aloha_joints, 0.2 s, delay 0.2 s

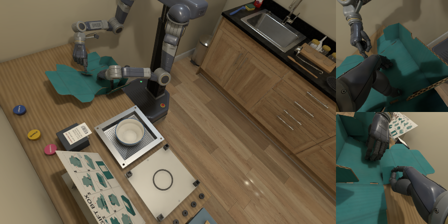R joints 36 23 -41 86 53 -73 -52, 509 -109 816, 10 16 -98, 52 83 19, 0, tips 32 79 94, 30 111 121, 5 40 64, -10 38 59, -22 38 54. L joints 31 30 -51 83 58 -87 -66, 447 72 797, 1 -1 -100, -1 100 -1, 79, tips 15 1 124, 21 -93 125, 4 -94 125, -13 -95 122, -28 -96 107. Torso joints 569. Base. Camera 866 847 1814, -49 -30 -82, -74 64 21
[0.550, 0.517, -0.883, 1.451, 1.006, -1.519, -1.161, 0.82, 0.015, 0.001, 0.124, 0.021, -0.093, 0.125, 0.004, -0.094, 0.125, -0.013, -0.095, 0.122, -0.028, -0.096, 0.107, 0.625, 0.408, -0.712, 1.505, 0.925, -1.282, -0.916, 0.00, 0.032, 0.079, 0.094, 0.030, 0.111, 0.121, 0.005, 0.040, 0.064, -0.010, 0.038, 0.059, -0.022, 0.038, 0.054, 0.569, 0.000, 0.000, 0.000]

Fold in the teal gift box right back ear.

[0.551, 0.511, -0.884, 1.434, 1.004, -1.512, -1.174, 0.81, 0.015, -0.001, 0.125, 0.021, -0.093, 0.125, 0.004, -0.094, 0.125, -0.013, -0.095, 0.122, -0.028, -0.095, 0.107, 0.609, 0.419, -0.717, 1.499, 0.909, -1.276, -0.894, 0.00, 0.032, 0.078, 0.094, 0.029, 0.111, 0.121, 0.005, 0.040, 0.064, -0.010, 0.038, 0.059, -0.022, 0.038, 0.055, 0.569, 0.000, 0.000, 0.000]
